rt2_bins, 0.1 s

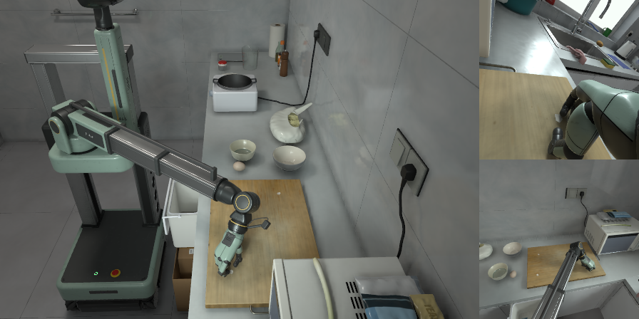R 639 637 19, 7 5 -100, 75 -66 2, 11, tips 17 28 107, 17 66 108, 6 43 74, -10 41 66. Camera 1381 634 1003, -81 3 -59, 3 100 1

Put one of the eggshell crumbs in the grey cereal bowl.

0 128 130 128 128 128 135 225 128 128 128 128 128 128 128 128 128 128 128 128
